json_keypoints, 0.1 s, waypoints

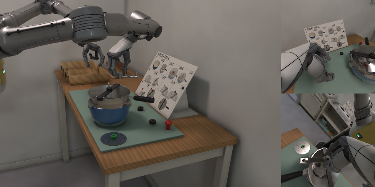R 590 -229 262, 10 15 -98, -98 -14 -12, 16, tips 16 35 134, 25 68 135, 7 66 134, -11 47 60. L 553 67 239, -1 -42 -91, -100 0 0, 45, tips 14 -20 134, 25 -81 135, 7 -81 135, -11 -43 71. Base. Camera 220 -1248 560, 40 85 -34, 91 -41 4
{"right": {"points": [577.7, -246.7, 380.5, 607.4, -226.7, 264.6, 571.9, -231.7, 260.3], "thumb": [16.0, 34.8, 133.7], "index": [25.2, 68.2, 135.1], "middle": [6.7, 66.1, 134.4], "ring": [-10.9, 46.9, 60.4]}, "left": {"points": [553.9, 117.2, 347.7, 520.9, 66.9, 239.0, 585.6, 66.6, 238.7], "thumb": [13.6, -20.2, 133.7], "index": [25.3, -81.3, 135.4], "middle": [7.0, -80.9, 135.2], "ring": [-10.7, -43.3, 71.0]}, "base": [0.0, 0.0, 0.000]}

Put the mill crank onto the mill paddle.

{"right": {"points": [553.8, -189.2, 378.5, 575.1, -171.1, 261.3, 554.1, -176.7, 258.7], "thumb": [18.8, 61.1, 123.5], "index": [23.8, 54.6, 130.3], "middle": [5.7, 55.1, 130.4], "ring": [-10.9, 46.2, 60.7]}, "left": {"points": [553.8, 117.1, 348.0, 521.0, 67.5, 238.9, 585.3, 66.7, 238.9], "thumb": [13.2, -20.0, 133.7], "ring": [-10.5, -44.0, 69.9]}, "base": [0.0, 0.4, 0.000]}
